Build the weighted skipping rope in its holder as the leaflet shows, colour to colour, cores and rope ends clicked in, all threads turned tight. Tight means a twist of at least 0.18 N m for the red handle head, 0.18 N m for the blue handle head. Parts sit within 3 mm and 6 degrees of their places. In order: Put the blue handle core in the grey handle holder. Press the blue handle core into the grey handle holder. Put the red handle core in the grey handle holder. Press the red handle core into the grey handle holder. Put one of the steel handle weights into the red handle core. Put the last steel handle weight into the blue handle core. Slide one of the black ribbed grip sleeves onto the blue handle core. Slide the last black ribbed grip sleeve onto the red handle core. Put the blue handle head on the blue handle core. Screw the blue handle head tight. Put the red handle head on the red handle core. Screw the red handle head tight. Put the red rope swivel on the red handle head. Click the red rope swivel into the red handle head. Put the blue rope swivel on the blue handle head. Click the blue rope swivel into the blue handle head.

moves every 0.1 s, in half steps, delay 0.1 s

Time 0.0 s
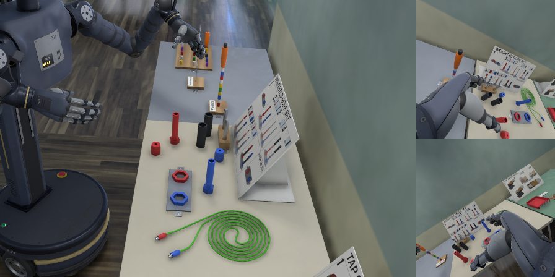C534 R428665529560539570577495437096t515488623i521606624m504606625r487607622l472604602e333714514 L501676651504548412406472480096t515512623i521394624m504394625r487393622l472396602e440711724

hold
R500496500 L500496500
R500484500e500484500 L500484500e500484500
R500468500e499468502 L500468500e498468499
R500454500e500456500 L500454500e500456500
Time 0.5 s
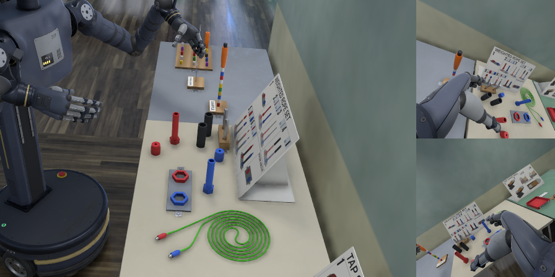C534 R428660529560539570577495437096t515488623i521606624m504606625r487607622l472604602e333711513 L501671651504548412406472480096t515512623i521394624m504394625r487393622l472396602e440707724

R498448501e502450494 L498448501e506450502
R500448500e502450492 L500448500e506452502
R500456500e501456498 L500456500e502456499
R500458500e500458500 L500458500e500458500
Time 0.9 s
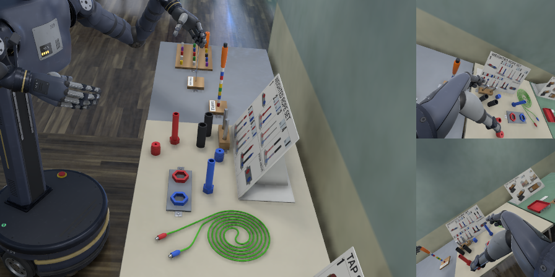C534 R428650529560539570577495437096t515488623i521606624m504606625r487607622l472604602e334700512 L501661651504548412406472480096t515512623i521394624m504394625r487393622l472396602e441697724

R500460500e499460502 L500460500e498460499
R500458500e500458500 L500456500e500458500
R500460500e499460502 L500458500e500458500
R500460500e499460502 L500460500e498460501
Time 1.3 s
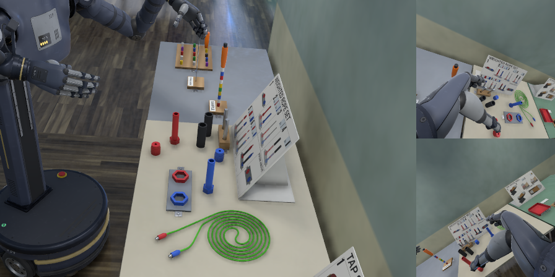C534 R428642529560539570577495437096t515488623i521606624m504606625r487607622l472604602e334692512 L501653651504548412406472480096t515512623i521394624m504394625r487393622l472396602e441688724

R500468500e498466508 L500470500e492466500
R500482500e496480507 L500482500e492480500
hold
L500500500
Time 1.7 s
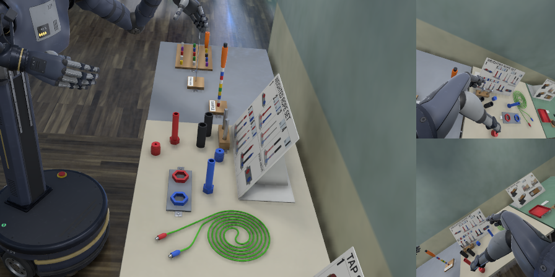C534 R428638529560539570577495437096t515488623i521606624m504606625r487607622l472604602e333687514 L501649651504548412406472480096t515512623i521394624m504394625r487393622l472396602e440683724

R500498500
hold
hold
B505500501
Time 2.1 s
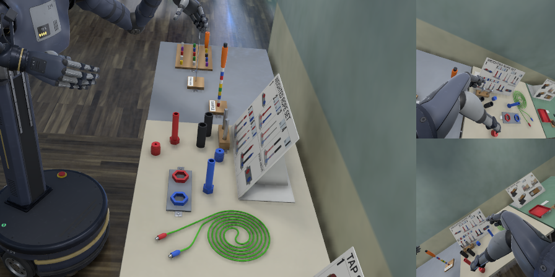C534 R428637529560539570577495437096t515488623i521606624m504606625r487607622l472604602e333687514 L501649651504548412406472480096t515512623i521394624m504394625r487393622l472396602e440683724

B516500504
B531500507
B545500510
B554501513
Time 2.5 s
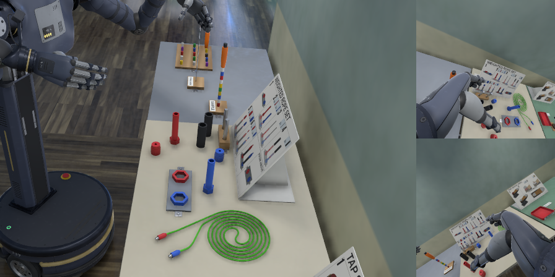C534 R443637525558539571579495438096t515488623i521606624m504606625r487607622l472604602e346687508 L513648649506548412407472478096t515512623i521394624m504394625r487393622l472396602e449683720

B558501515
B556501513
B549500510
B538500508
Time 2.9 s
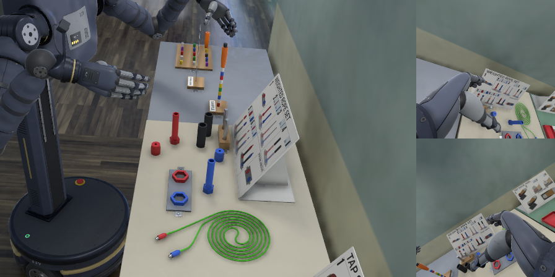C534 R466638520556539573581495441096t515488623i521606624m504606625r487607622l472604602e372687499 L532649646509548413408471475096t515512623i521394624m504394625r487393622l472396602e467683715

B523500505
hold
hold
hold
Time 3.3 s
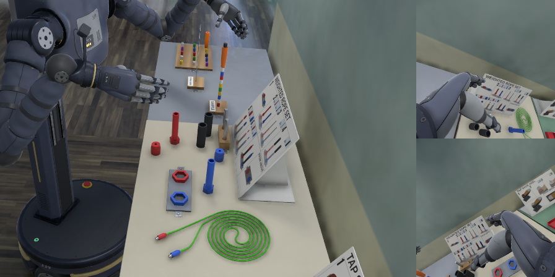C534 R472637518555539574581495442096t515488623i521606624m504606625r487607622l472604602e379687497 L537649645510548413408471474096t515512623i521394624m504394625r487393622l472396602e472683713

hold
hold
hold
hold
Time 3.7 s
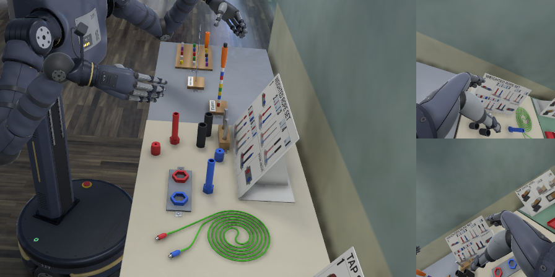C534 R472638518555539574581495442096t515488623i521606624m504606625r487607622l472604602e379687497 L537649645510548413408471474096t515512623i521394624m504394625r487393622l472396602e472683713

hold
hold
Li499500500m500513500r500505501
Li496500500m500539491r500528499l501515506
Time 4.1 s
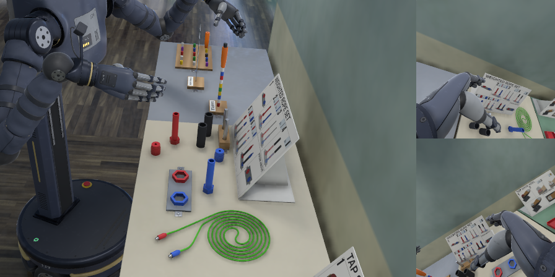C534 R472637518555539574581495442096t515488623i521606624m504606625r487607622l472604602e379687497 L537649645510548413408472474096t515512623i521394624m504397625r487394622l472396602e472683713

Li495500500m501555468r501559478l505546502
Li496500500m502544454r502557452l507562477
Lm502520462r503531449l505544453
Lm501505481l502515461
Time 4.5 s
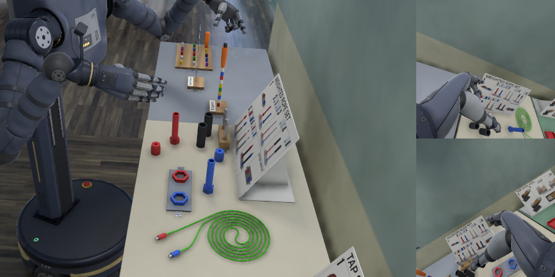C534 R472637518555539574581495442096t515488623i521606624m504606625r487607622l472604602e379687497 L537649645510548413408472474072t515512623i516395624m506456578r490460572l478462571e472683713

Ll500500480
hold
R496500493t500506501i500494501m500493500r500493500l500495503 L498504493t500494501i499511501r501500499l501500497
R488500474t500512501i500488501m500488500r500488500l500491505 L497514474502502499500t500488501i499517501
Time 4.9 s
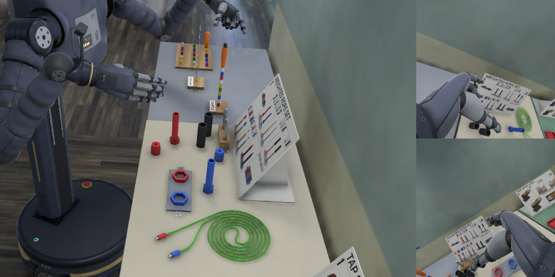C534 R472637518555539574581495442096t515490624i521604625m504604625r488605622l472603603e378687497 L537649645510548413408472474068t515511623i515398625m506456575r490460567l478461560e472683713

R482500452t500512501i500486501m500488500r500488500l501491504 L495528451507504498500t500487501i500515501
R474500429t500512500i500489500m500488500r500488500l501490504 L491542427509506496500t500487500i500513500
R467500415t500512500i500489500m500488500r500488500l500492503 L488550412512508495500t500487500i500513500
R466500412t500512500i500489500m500488500r500488500l500490502 L488554406512510493500t500487500i500511500
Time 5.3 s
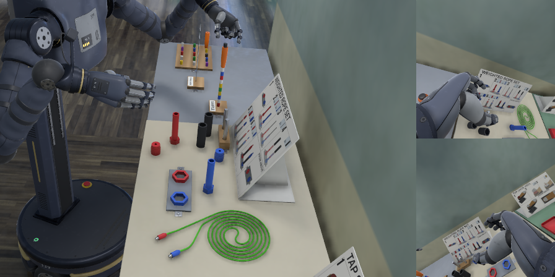C534 R465637502555539574581495442062t515508624i521585626m504585625r488585622l472589609e375687497 L535659628507554416406476477037t515491624i515421625m506456575r491460566l479461560e474686708

R469500421i500497500m500498500r500495500l500494500 L488554406512510493500t500488500i500505500
R476500442t499500500i500499500m500499500l500499500 L488554406512510493500t500498500i500503500
R485500463t500504500i500497500m500498500r500498500l500498500 L488554406514510493500t501488498i502515497m500500498r499500498l500500498
R493500481t501518498i500488499m500493499 L488554406514510493500t500497500i500501500m500500499r499500500l501500500
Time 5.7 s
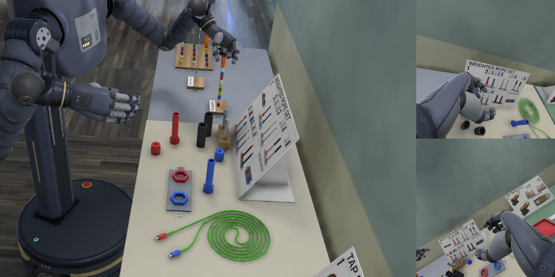C534 R461638491555539574581495442054t515513625i521581626m504582625r488582622l472585610e374685496 L533669611504561421403482482025t515482624i516429625m506457574r490460566l479461559e477690697

Rt500501500i500499500m500499500 L488556406514510493500t500490499i500507499m500500499r500500499l500500499
Rt500496500i500502500m500499500 L488556406514510493500t499503501i499493501m500500501r500500501l500500501
L488554406515510492500
L487554403515510492500
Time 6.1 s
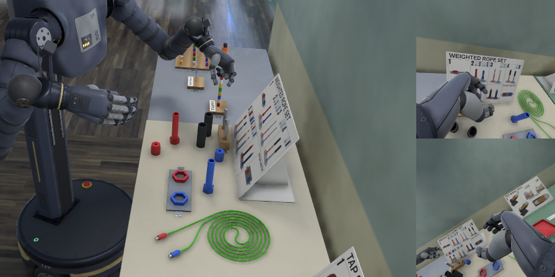C534 R461637490555539574581495442049t515515624i521579626m504579625r488580622l473582610e374685496 L530681591501569428401489488023t515479624i515427625m506457574r490460566l479461559e480694683

L487554403512510493500
L488556406512510493500
L488556406514510493500e504502433
L488556406514508493500e502498430
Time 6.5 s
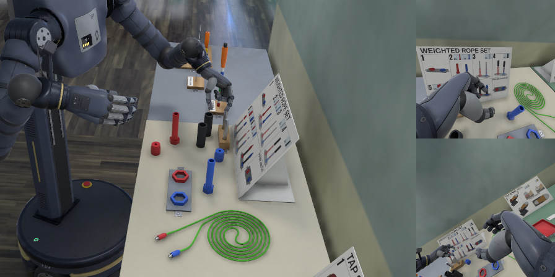C534 R461637490555539574581495442049t515515624i521579626m504579625r488580622l473582610e374685496 L528694570499576435400495495025t515481625i515425625m506457574r490460566l479461560e481695668

L488554408512508493500e498498429
L487552410510508494500e494498430
L490544421509506496500
L492532444507504498500
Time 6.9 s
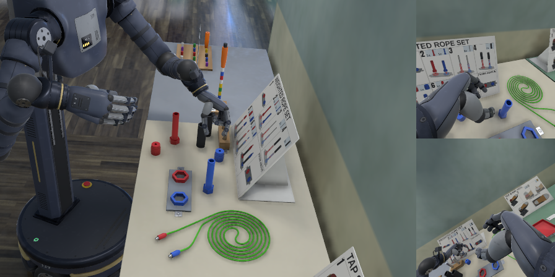C534 R461638490555539574581495442049t515515624i521579626m504579625r488580622l473582610e374685496 L525706550499582443400499501025t515481625i515425625m506457574r490460566l479461560e480695653

L497520466503502497500
L500510485
L500506494500500500500
hold
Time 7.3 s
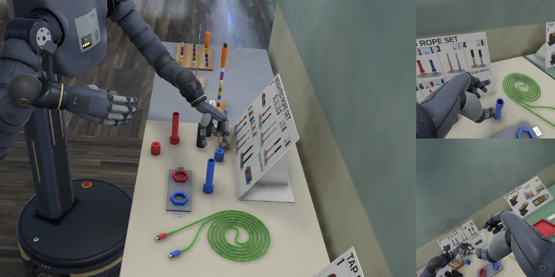C534 R461637490555539574581495442049t515515624i521579626m504579625r488580622l473582610e374685496 L525708546499583444400500501025t515481625i515425625m506457574r490460566l479461560e479694649

hold
hold
hold
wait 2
L499516489
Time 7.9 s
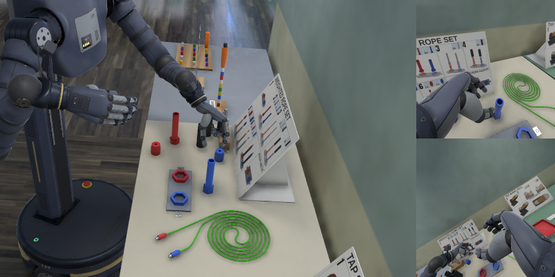C534 R461637490555539574581495442049t515515624i521579626m504579625r488580622l473582610e374685496 L525708546499582443400500501025t515481625i515425625m506457574r490460566l479461560e479694648

L496534476
L496544470
L498542468
L499538473500500500500
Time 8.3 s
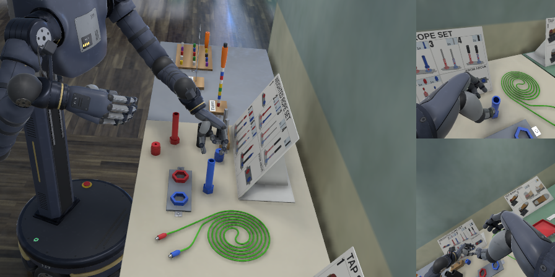C534 R461637490555539574581495442049t515515624i521579626m504579625r488580622l473582610e374685496 L524715541499583444400500502025t515481625i515425625m506457574r490460566l479461560e477695644

L498532477t501494500i500503500
L499522487t501493500i500504500
L500510494t500494500i500504500
L501504498t500495500i500504500
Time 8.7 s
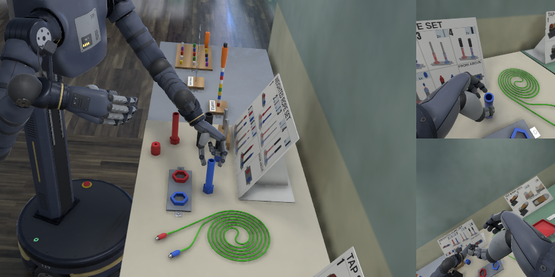C534 R461638490555539574581495442049t515515624i521579626m504579625r488580622l473582610e374685496 L524721537499583444400500502018t515476625i515428625m506457574r490460566l479461560e475695641

Lt500495500i500504500
Lt500495500i500504500
Lt500495500i500504500
Lt500496500i500504500
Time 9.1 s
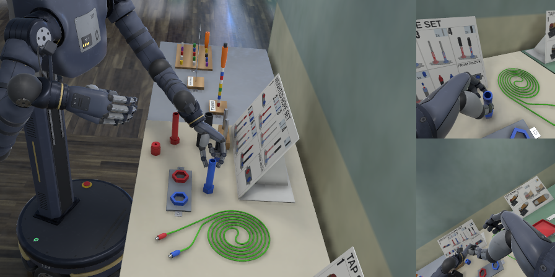C534 R461637490555539574581495442049t515515624i521579626m504579625r488580622l473582610e374685496 L524721537499583444400500502010t515470625i515433625m506457574r490460566l479461560e475695641

Lt500499500i500501500
Lt500494498i500505499m500500499r500500499l500500499
Lt500489496i501510497m500500497r500500497l501500497
Lt501487496i502513496
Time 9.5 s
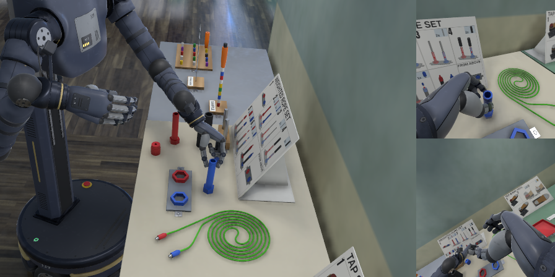C534 R461637490555539574581495442049t515515624i521579626m504579625r488580622l473582610e374685496 L524721537499583444400500502008t515468624i515433626m506457573r490460566l478461559e475695641

Lt501489496m500500497r500500497l501499497
L499496502t502488497m500500497r500500497
L498478501m500500497r500500497l500500498e512492501
L495458497500502500500i501512497m500500497r500500497l500500498
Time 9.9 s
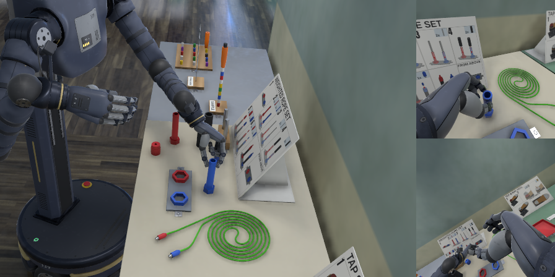C534 R461638490555539574581495442049t515515624i521579626m504579625r488580622l473582610e374685496 L524721537499583444400500502007t515468624i516435625m506456569r490460561l479460555e476695641

L477444486500512500500
L456444472499522498500m500500497r500499497l500499498
L436464460499528498500
L424488453499532498500m500500497l500499498e507486488
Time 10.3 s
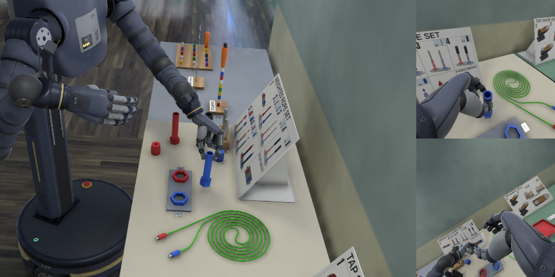C534 R461637490555539574581495442049t515515624i521579626m504579625r488580622l473582610e374685496 L518710533494582443401501512007t515468624i515434625m506456566r490460558l478459553e477693639

L420502450499532498500m500499498r500499499e517478490
L429506456499530498500e525472492
L452516471499522498500e516482494
L477522486500512500500m500499499r500499499
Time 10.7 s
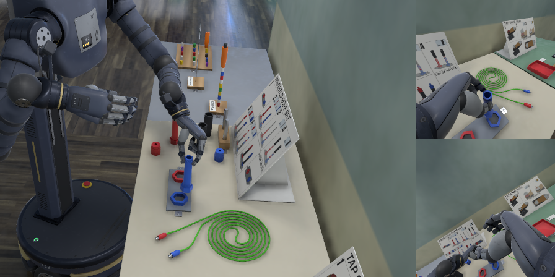C534 R461638490555539574581495442049t515515624i521579626m504579625r488580622l473582610e374685496 L501711523483582446406504535008t515468624i515434625m506455563r490459557l478459551e481688637

L489518495
L494508498498502499500
hold
hold
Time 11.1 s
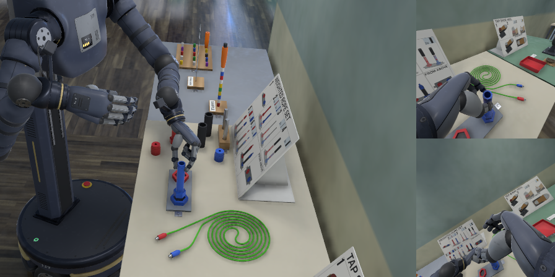C534 R461637490555539574581495442049t515515624i521579626m504579625r488580622l473582610e374685496 L499714522482582446407504537008t515468624i515434625m506455563r490458556l478459551e480689637

hold
hold
hold
hold
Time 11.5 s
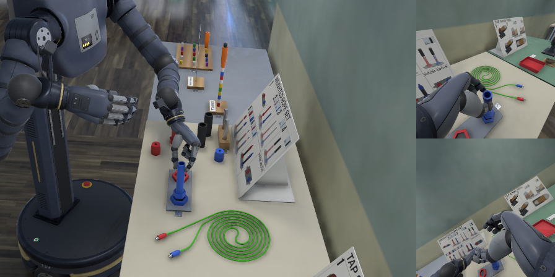C534 R461637490555539574581495442049t515515624i521579626m504579625r488580622l473582610e374685496 L500714522482582446407504537008t515468624i515434625m506455563r490458556l478459551e480689637

hold
hold
hold
hold
